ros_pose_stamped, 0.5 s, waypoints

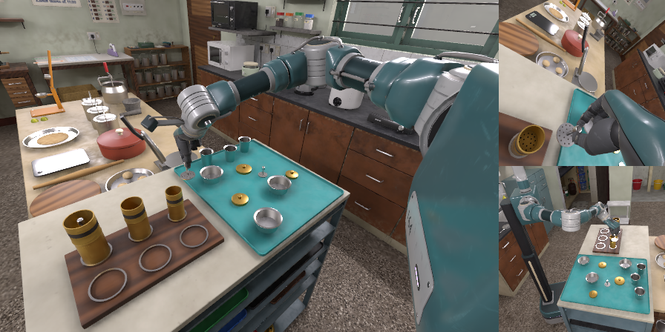R 597 -208 184, 0 0 -100, 82 -58 0, 0, tips 15 37 125, 16 60 126, 7 44 64, -10 42 58, -21 41 52. Base. Camera 207 234 559, 33 -76 -56, -90 -43 5
pose: {position: {x: 0.5970, y: -0.2082, z: 0.1843}, orientation: {x: -0.888, y: -0.460, z: 0.001, w: 0.001}}
gripper: {position: 0.0000}
thumb: {thumb_x: 0.0148, thumb_y: 0.0371, thumb_z: 0.1248}
index: {index_x: 0.0155, index_y: 0.0599, index_z: 0.1257}
middle: {middle_x: 0.0069, middle_y: 0.0441, middle_z: 0.0645}
ring: {ring_x: -0.0099, ring_y: 0.0416, ring_z: 0.0579}
little: {little_x: -0.0213, little_y: 0.0412, little_z: 0.0524}
base: {forward: 0.0000, left: 0.0000, turn_left: 0.000}

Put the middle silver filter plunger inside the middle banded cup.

pose: {position: {x: 0.6340, y: -0.0992, z: 0.2182}, orientation: {x: -0.888, y: -0.460, z: 0.001, w: 0.001}}
thumb: {thumb_x: 0.0160, thumb_y: 0.0449, thumb_z: 0.1225}
index: {index_x: 0.0167, index_y: 0.0524, index_z: 0.1234}
middle: {middle_x: 0.0068, middle_y: 0.0440, middle_z: 0.0642}
ring: {ring_x: -0.0101, ring_y: 0.0415, ring_z: 0.0583}
little: {little_x: -0.0209, little_y: 0.0412, little_z: 0.0522}
base: {forward: 0.0000, left: 0.0001, turn_left: 0.000}
